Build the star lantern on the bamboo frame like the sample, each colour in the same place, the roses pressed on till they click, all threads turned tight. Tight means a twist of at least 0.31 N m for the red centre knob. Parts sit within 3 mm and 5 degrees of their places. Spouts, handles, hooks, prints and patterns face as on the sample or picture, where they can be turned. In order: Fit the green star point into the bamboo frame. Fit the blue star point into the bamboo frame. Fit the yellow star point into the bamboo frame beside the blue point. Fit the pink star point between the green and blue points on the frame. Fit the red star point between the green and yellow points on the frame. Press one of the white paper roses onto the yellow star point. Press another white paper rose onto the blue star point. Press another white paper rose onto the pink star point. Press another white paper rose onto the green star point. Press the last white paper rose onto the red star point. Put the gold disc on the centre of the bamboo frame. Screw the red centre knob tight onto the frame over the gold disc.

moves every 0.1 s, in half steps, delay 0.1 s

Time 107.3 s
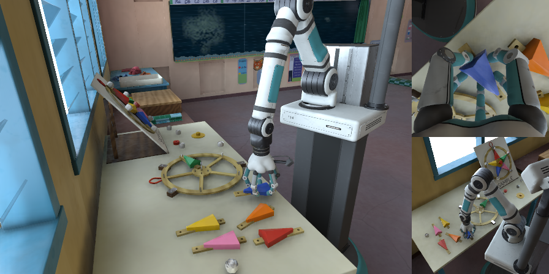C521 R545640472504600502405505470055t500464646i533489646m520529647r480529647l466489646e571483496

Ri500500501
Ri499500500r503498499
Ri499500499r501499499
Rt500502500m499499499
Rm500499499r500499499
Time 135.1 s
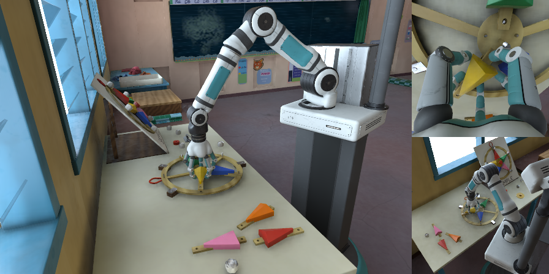C521 R487638505500600506595502469064t500461647i536489646m523532647r476533647l462487647e547494516

R502510502
R504510502
R504508502
R504506504
hold
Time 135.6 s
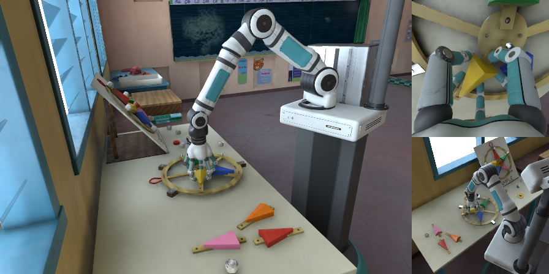C521 R487640504500600506595502469064t500461647i535488646m523532647r476533647l462487647e546496515

hold
R504500502
R502498498t500496500i507498501m502503500r498502500l497499500
R502498496t500489500i513496501m506508500r495507500l491497500
R503496494t500485500i516495501m509512500r492510500l487496500
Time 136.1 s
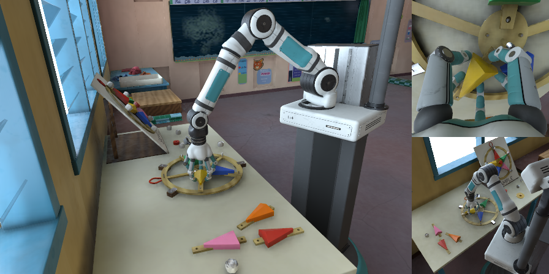C521 R487640504500600506595502469066t500460647i537488646m524533647r475534647l461487647e546496515

R503496494t500488500i515495501r494509500l489497500
R503492494i515496500r496506500
R502482498i514496500
R502470500i512497500
R502454500i511497500
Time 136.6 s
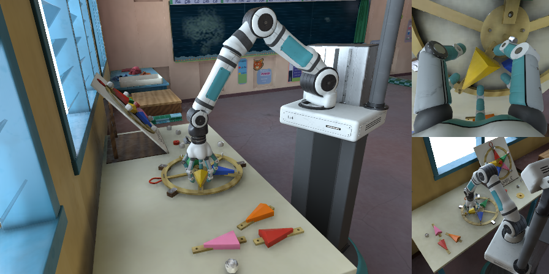C521 R487637502500600505595502469092t500446647i550484647m532544647r468544647l449483647e547495515

R505440494500502502500i504499500
R511436469497510508500i497501500
R518440443490518515500i494501500
R524454424482526524500i495501500
R526470414475532532500i497501500
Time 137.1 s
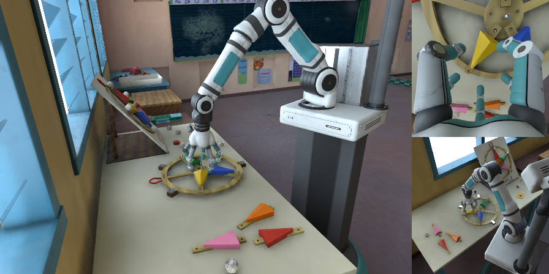C521 R489622493491600501591508460093t500446647i554482647m532544647r468544647l448483647e557485515

R527484408471536527500
R527490404470538521500
R526496402473542509500
R526498400474544495500
R526498400477544490500
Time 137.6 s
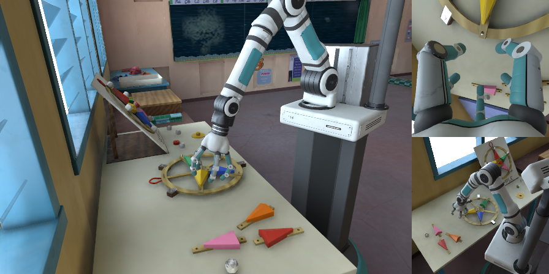C521 R496619466470594484567509427093t500446647i553483647m532544647r468544647l448483647e568479508

R528498400479544486500
R528500400479546484500
R526500400484546482500
R524504398490542477500
R524508400495538473500
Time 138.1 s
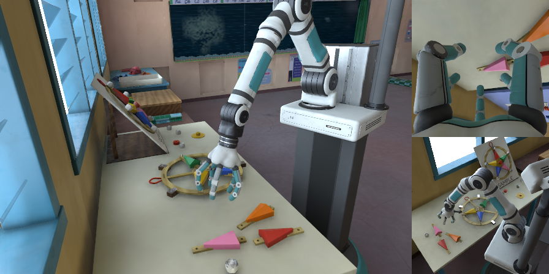C521 R503619437476595480530488405093t500446647i553483647m532544647r468544647l448483647e570483496

R521518410498534476500
R520526422500528480500
R516532441499522486500
R510536463499516492500
R504532482498510496500
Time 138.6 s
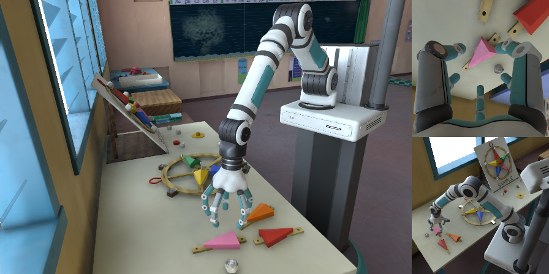C521 R509627415489598485499485401093t500446647i553483647m532544647r468544647l448483647e566495482

R501522494
R500510500500502500500
hold
hold
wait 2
R500498504
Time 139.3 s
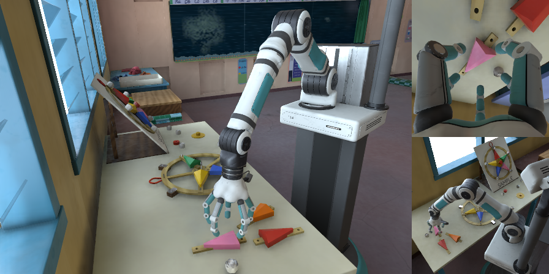C521 R509631413490598485495485401093t500446647i553483647m532544647r468544647l448483647e565500478

R499498506
hold
hold
hold
R502508500507500493500t500504500i497501500m498497500r502497500l503501500
R502522498514502485500t500505500i495501500m497496500r503496500l505501500
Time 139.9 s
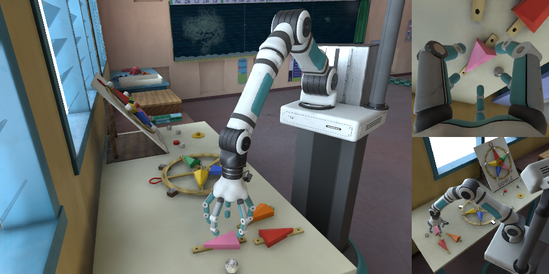C521 R509631413491599486495485401093t500446647i553483647m532544647r468544647l448483647e565500479

R502534498516502483500t500505500
R502538500515502485500t500506500i495501500m497496500r503496500l505501500
R502538500513502489500i495502500m497496500r503496500l505502500
R502534500509500493500i495502500
R502524502t500502499i498501499
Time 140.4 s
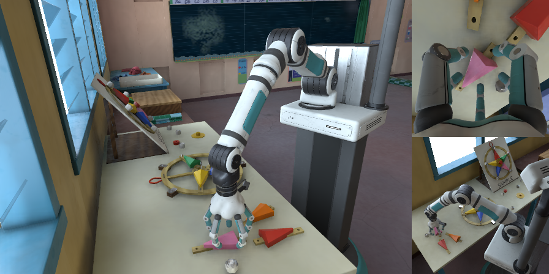C521 R510642413504600500493500400079t500454647i546485647m528538647r472539647l455485647e560512473

R502514502500500498500i498501500
R502506502
hold
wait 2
Rt500502501i496501500m498497500r502497500l504501500
Rt500504501i495502500m497495500r503495500l505502500
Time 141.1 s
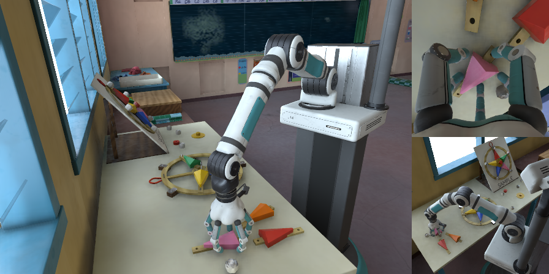C521 R510645413505600501493501400076t500455646i543486647m527537647r473537647l457486647e559516471

Ri495502500l505502500
Rt500506500i495502500m497496500r503495500l505502500
R500500502t500502499i498500499m499499499r501499499l502501499
Rr501499499
Rl501500499
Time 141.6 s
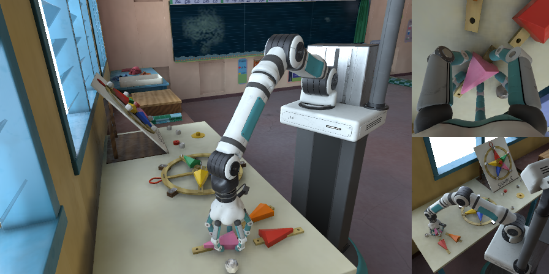C521 R510645413505600501493501400064t500461647i538488646m524532646r476533647l462488647e559517471

hold
hold
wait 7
R500492504
R500488504
R500482502
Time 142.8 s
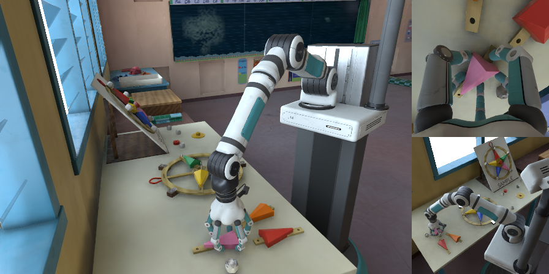C521 R510645413505600501493501400064t500460646i538487646m524532646r477533646l462487646e559516471

R502480502
R502480502
R500484502
R500490502
hold
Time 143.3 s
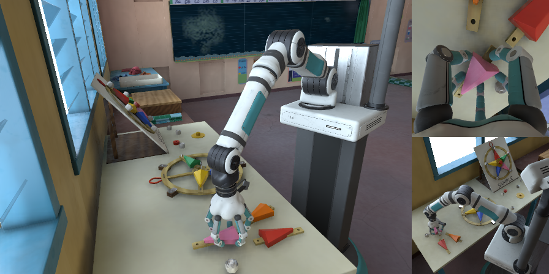C521 R510640413505600501493501400064t500460646i538487646m524532646r477533646l462487646e559513472

hold
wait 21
R500484502
R500468504
R499452508500506502500
R500442516498512504500
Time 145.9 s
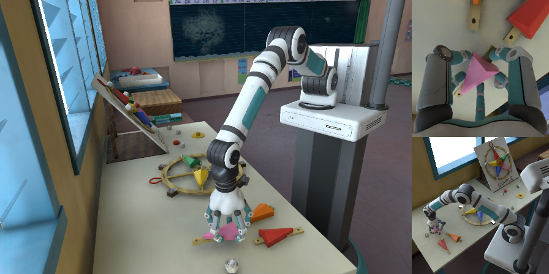C521 R510636413505600501492501400064t500460646i538487646m524532646r477533646l462487646e560511473

R499434534489520509500
R497434554482530516500
R495444572476536524500
R496458584471540525500
R495472594474546520500
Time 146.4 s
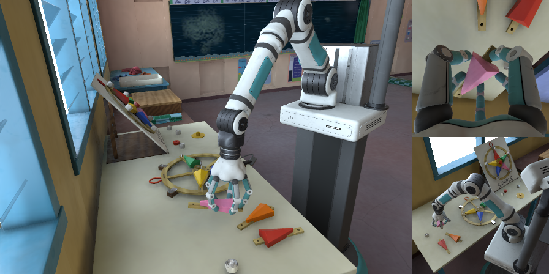C521 R508620426488598486468482407064t500460646i538487646m524532646r477533646l462487646e568491486

R492484598479550514500
R490492598483552504500
R492496598486554495500
R490498598489556491500
R491498596491556491500
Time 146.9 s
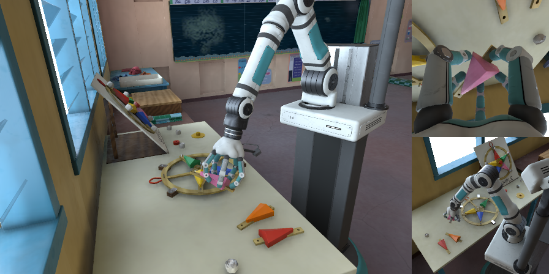C521 R506616452473594479429465438064t500460646i538487646m524532646r477533646l462487646e574478502

R491498594491556489500
R491498594493556489500
R491500594493558489500
R491500592493558489500
R491498594493556491500
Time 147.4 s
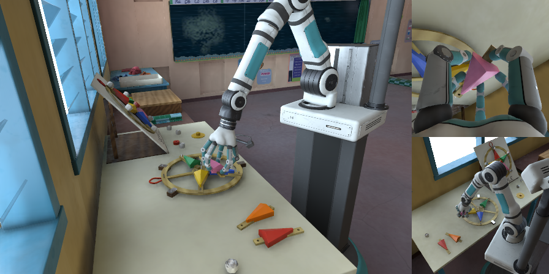C521 R503616478472595486405471489064t500460646i538487646m524532646r477533646l462487646e574474512

R491498594493556491500
R491498596493556493500
R489498595493556493500
R490500598493556489500
R490504600495554485500
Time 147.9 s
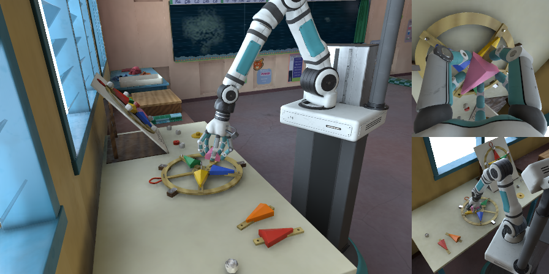C521 R500616504475597493411480542064t500460646i538487646m524532646r477533646l462487646e574473522

R488510601498548480500
R488516599496544476500
R489528589496540478500
R491540573498534482500
R496550546499522488500
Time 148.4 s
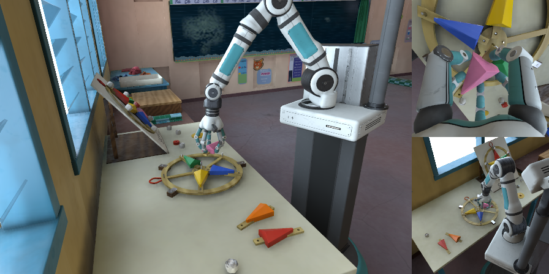C521 R497623532494600496438499578064t500460646i538487646m524532646r477533646l462487646e562479533

R500552522498512496500
R501540508500506500500
R502526502
R502512498
hold
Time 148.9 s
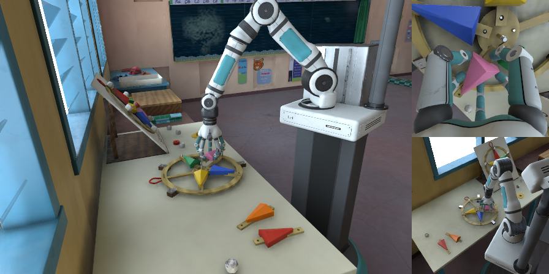C521 R497633535496600496443501582064t500460646i538487646m524532646r477533646l462487646e555485535

R502498500500500500500
hold
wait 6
R502504500
R502508502500502500500
R502506502
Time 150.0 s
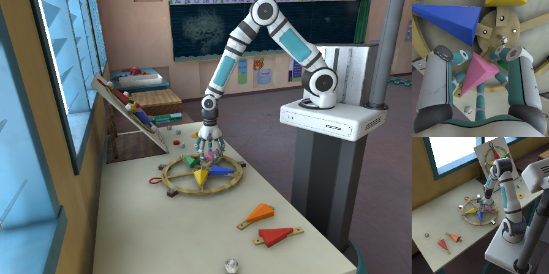C521 R497634535496600496443501582064t500460646i538487646m524532646r477533646l462487646e554485535

hold
hold
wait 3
R504498498
hold
hold
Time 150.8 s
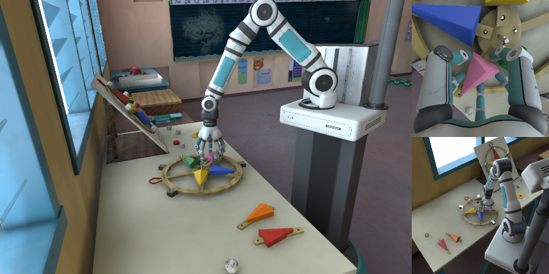C521 R497635535496600496444501583064t500460646i538487646m524532646r477533646l462487646e554486535

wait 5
R502500500
R500502502
R500504502
R502504502
R502504500
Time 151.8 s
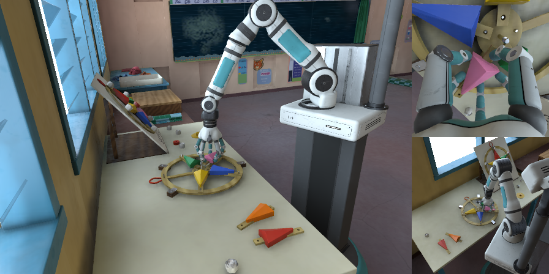C521 R497636535496600496444501583064t500460646i538487646m524532646r477533646l462487646e553486535

R502506500
R500512500
R500516500
R502512498
R502508500
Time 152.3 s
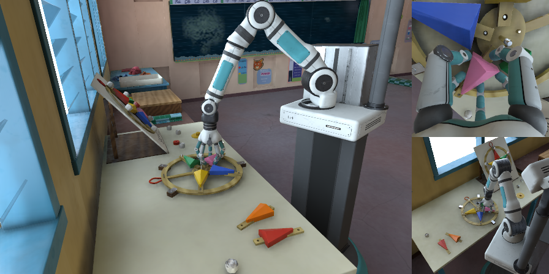C521 R497639535496600496444501583064t500460646i538487646m524532646r477533646l462487646e551488535

R504504500
R504504502
hold
R502502500
hold
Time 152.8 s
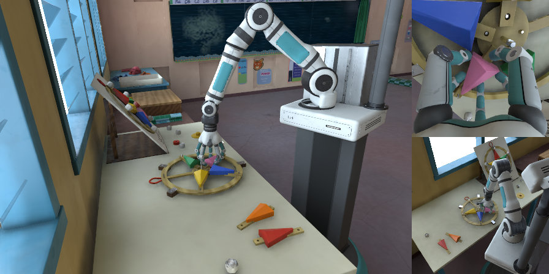C521 R497641535496600496444501583064t500460646i538487646m524532646r477533646l462487646e550489535

hold
hold
hold
R502498502
R504496504t500496501i503499501m502503501r498503501l497499501
R506496505t500490501i510497501m506508501r494508501l490497501
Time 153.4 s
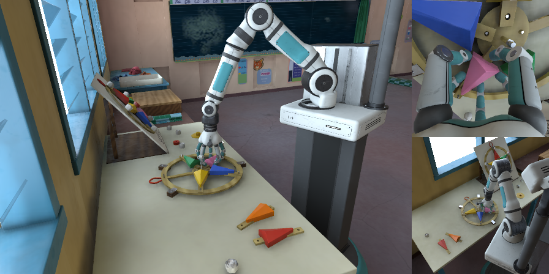C521 R497641535496600496444501583064t500460646i538487646m524532646r477533646l462487646e550489535

R506498505t500486501i514496501m508511501r492511501l486496501
R506496505m507510500r493509500l488496500
R505494507
R502484504t500497499i506498499
R502470500i504498500
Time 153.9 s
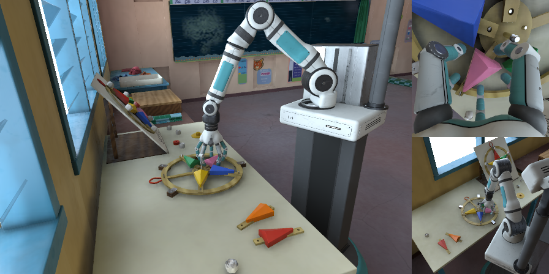C521 R498640537496600496444501583092t500446647i551484647m532544647r468543647l449483647e550489536

R502454498i502499500
R505442492
R513436471500504504500i499500500
R524436444501506510500
R534450417500508518500
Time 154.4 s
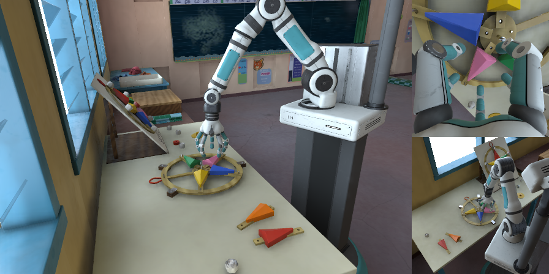C521 R500624530492600497446499584094t500445646i553483647m533545647r468544647l448483647e564478532

R540468399498512520500
R543482392494514516500
R543490390491514511500
R541496391489514505500
R541500391488516499500
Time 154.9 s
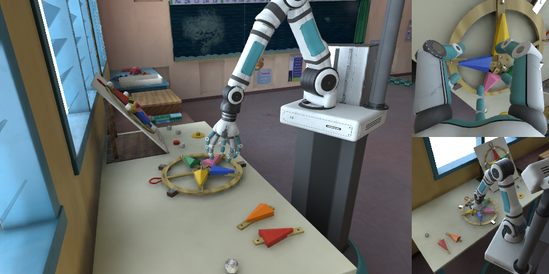C521 R510619503479598495456495590094t500445646i553483647m533545647r468544647l448483647e575472523

R541500389488518495500
R539500387486516495500
R539500389486516497500
R541500389486518497500
R541500389486516497500
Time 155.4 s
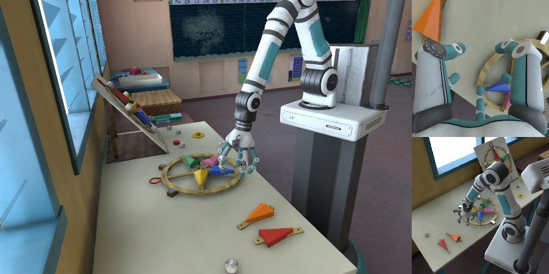C521 R523619469480597487473507596094t500445646i553483647m533545647r468544647l448483647e580473509

R541498389484516496500
R541500389484516496500
R539500389486516495500
R539504391489514493500
R539510393493512491500
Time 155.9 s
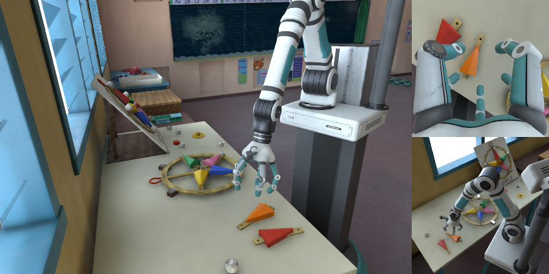C521 R533619441481596479487519597094t500445646i552483647m533545647r468544647l448483647e583475499

R533520405499510492500
R528528420503508492500
R522534442503506494500
R514536463502506498500
R508532483
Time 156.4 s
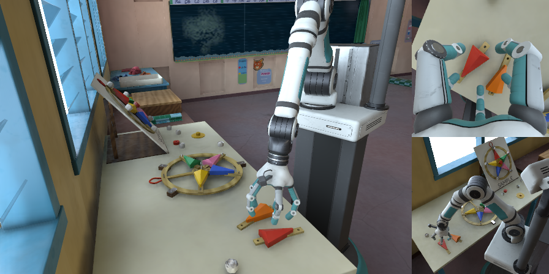C521 R541627418485597482496518598094t500445646i552483647m533545647r468544647l448483647e582484484

R505522494
R502510500498500500500
R500502502
hold
hold
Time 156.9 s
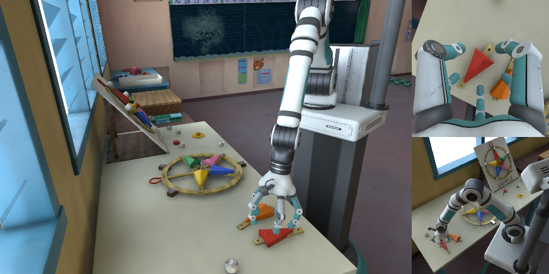C521 R541631416485597482497518598094t500445646i552483647m533545647r468544647l448483647e581488479

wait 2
R500498504
hold
R498496504
hold
R500498502
hold
R500504502504502496500t500503501i497501500m498497500r502497500l503501500
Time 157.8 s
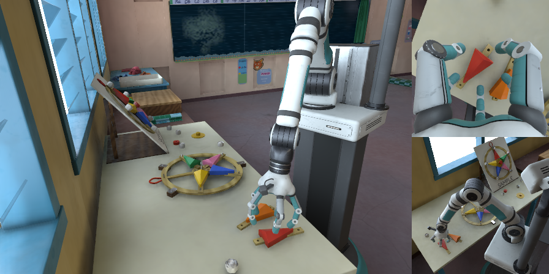C521 R541631416485597482497518598094t500445646i552483647m533545647r468544647l448483647e581488480

R500516500511502491500t500505501i495502500m497496500r503496500l505502500
R498528498515502489500t500505500r503496500
R498536496517504488500t500505500i495502500m497496500r503496500l505502500
R498538498515504489500t500506500i495502500m497496500r503496500l505502500
R498536500511502493500i495502500m497496500
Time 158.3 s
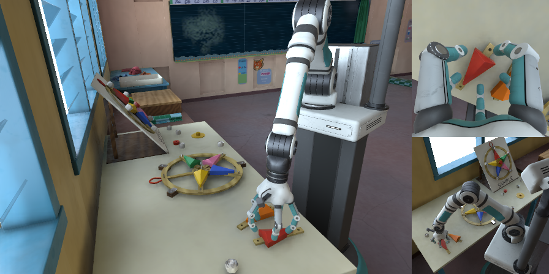C521 R541637416492599493501507600084t500450647i548484647m530541647r471540647l452484647e578494474

R500528502506502497500t500502499i498501499m499498499r502498499
R500520502t500501499i497501499m498498499r502497499l503501499
R500510502i499500500m499499500r501499500l501500500
R500504502
hold
